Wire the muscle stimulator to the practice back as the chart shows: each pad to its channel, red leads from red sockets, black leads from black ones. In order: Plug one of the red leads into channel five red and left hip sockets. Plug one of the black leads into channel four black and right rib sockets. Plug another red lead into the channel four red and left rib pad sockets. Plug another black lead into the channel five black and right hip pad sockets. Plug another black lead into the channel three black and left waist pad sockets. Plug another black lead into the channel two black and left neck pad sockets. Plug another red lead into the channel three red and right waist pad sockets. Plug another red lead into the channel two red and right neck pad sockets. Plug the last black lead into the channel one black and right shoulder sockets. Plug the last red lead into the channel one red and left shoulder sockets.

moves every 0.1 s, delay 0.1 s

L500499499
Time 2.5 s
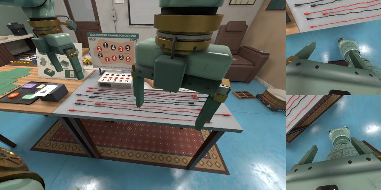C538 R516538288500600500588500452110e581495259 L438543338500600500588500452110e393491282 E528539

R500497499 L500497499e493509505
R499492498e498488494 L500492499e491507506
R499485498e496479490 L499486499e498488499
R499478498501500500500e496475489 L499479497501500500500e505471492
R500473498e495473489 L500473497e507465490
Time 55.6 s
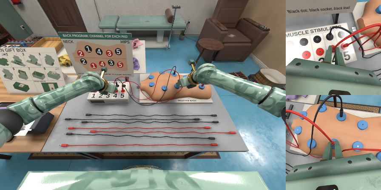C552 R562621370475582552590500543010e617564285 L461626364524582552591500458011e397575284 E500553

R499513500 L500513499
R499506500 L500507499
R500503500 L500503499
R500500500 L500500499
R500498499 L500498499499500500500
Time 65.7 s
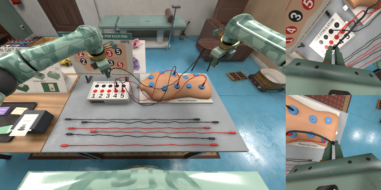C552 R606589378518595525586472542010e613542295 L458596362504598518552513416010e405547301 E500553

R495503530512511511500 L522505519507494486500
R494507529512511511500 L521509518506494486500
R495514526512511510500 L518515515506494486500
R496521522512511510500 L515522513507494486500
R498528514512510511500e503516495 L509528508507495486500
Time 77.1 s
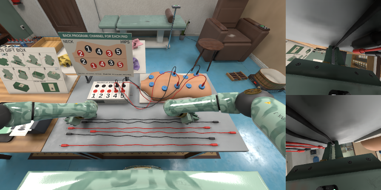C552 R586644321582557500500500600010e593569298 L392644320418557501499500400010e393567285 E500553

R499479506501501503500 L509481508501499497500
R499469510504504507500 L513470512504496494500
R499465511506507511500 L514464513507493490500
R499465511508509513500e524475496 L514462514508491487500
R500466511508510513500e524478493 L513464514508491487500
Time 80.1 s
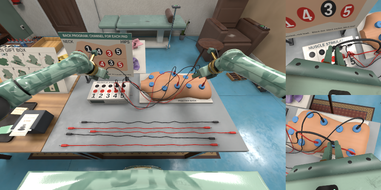C552 R583609374476583550590499544010e624557280 L450612375524583551590500457010e394561289 E500553

R500519498 L499520498
R500511499 L500511498
R499506499 L500505499
hold
L500501499
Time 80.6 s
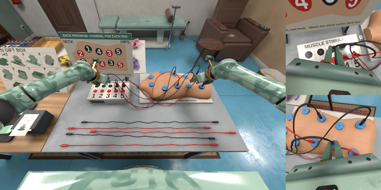C552 R583617373476582552590500543010e623561279 L449620375524582552591500458010e395566287 E500553

hold
hold
hold
R500503499 L500504500
R500507499 L499508500
R500509500 L499509499
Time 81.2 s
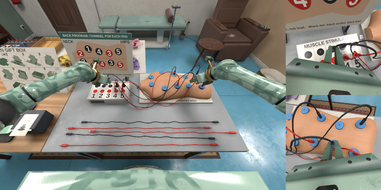C552 R583618373476582552590500543010e623561279 L449622375524582552591500458010e395566288 E500553

R499509500 L500509499
R499510499 L500510500
R500509499 L500509500
R500505499 L500505499
R500503500
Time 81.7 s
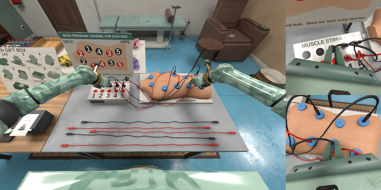C552 R583622374475582552590500543010e622564279 L449626375524582552591500458010e396569287 E500553

hold
hold
R500509500 L500509499
R500515500 L500515499
R500514499 L500514499
R500513500 L500513499
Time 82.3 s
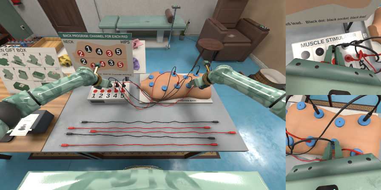C552 R583624374475581553590500543010e621565280 L449628376525581553591500458010e397570288 E500553

R500507500 L500507499
R500502500 L500503499
R500500500 L500500499
R500498500 L500498499
L500499499
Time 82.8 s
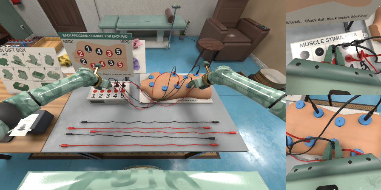C552 R583625373475582552590500543010e621565279 L449628375525581553591500458010e397570287 E500553

R500500499 L500500499
L500501499
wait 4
R500501499
hold
hold
R501501499500500500514 L500501499500500500514
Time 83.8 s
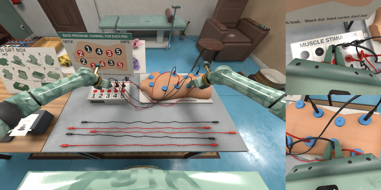C552 R583625373476582552590500543010e621565279 L449628375524582552591500458010e397570287 E500553

hold
hold
hold
R501493497 L499493497
R504482492 L496482492
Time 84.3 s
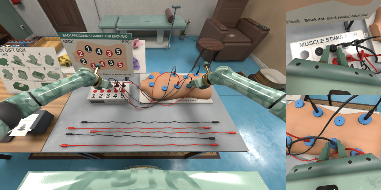C552 R584625373476582552590500543024e621565278 L449629375524582552591500458024e397570287 E500553

R507469485499500500500 L493469485499500501500
R510459479499499499500 L491459480499501502500
R510458479497497495500 L491458479497504505500
R508465482493494490500 L492467483493507509500
R507472486491491487500 L493476485490508513500
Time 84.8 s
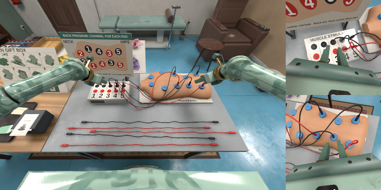C552 R588607364479585549589496545024e629556273 L445611366521585549589504455024e388562283 E500553

R507478486490490486500 L494482484490509514500
R507481482490490485500 L493485481490510514500
R507485478491491485500 L492489477490510515500
R507491475491491485500 L492493476490509515500
R509495474490491485500 L493497476490509514500
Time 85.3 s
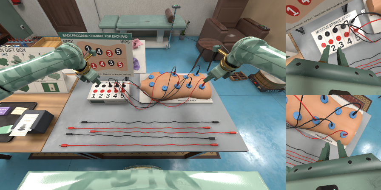C552 R591597354496595531577483561024e630549275 L441603356504595531577517439024e388553287 E500553

R509497474490491485500 L493499476490509515500
R508499474490491485500 L492500476490509515500
R508503473490491485500 L492502476490509515500
R508507474490490485500 L492504476490510514500
R507510475490490485500 L492507476490510514500
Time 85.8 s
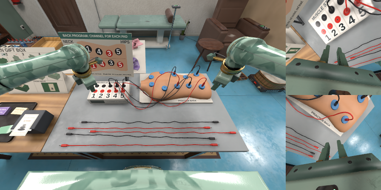C552 R596597340518597516560477577024e630545275 L437603343482597516560523423024e389548289 E500553

R506513477490491486500 L493509477490509515500
R506516479490491485500 L493512478490509515500
R506518480490491485500 L494514479491509515500
R505520482491491485500 L495515481491509515500
R504522484491491486500 L494516482490509515500
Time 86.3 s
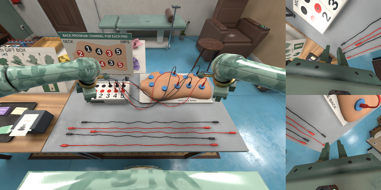C552 R599605329542591504539478589024e628546277 L433610331458591505539523411024e393547293 E500553

R503523486491491486500 L495518483490509514500
R504523487491491486500 L495519484491509514500
R503524487491491485500 L495520485491509514500
R503524488491491485500 L496520486491509514500
R503524490491491486500 L497521487491509514500
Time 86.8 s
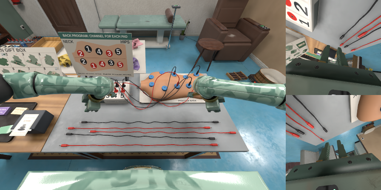C552 R601618321565576498518486597024e622552284 L430620323436577499518514403024e401550299 E500553

R502525490491491486500 L497521488491509515500
R502525489492492487500e481511514 L497521488491509513500
R502523489494493489500e483509512 L496520489493507510500
R502519491496495493500 L496518490496505507500
R502516493498498497500 L498514491498503504500
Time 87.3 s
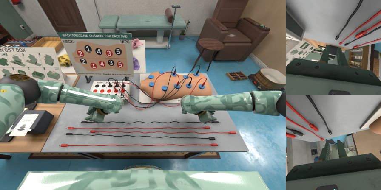C552 R603631316581558499502499600024e613559290 L428632317419559500501501400024e413558303 E500553

R501510495 L499509494
R500504497 L499504497
hold
hold
hold
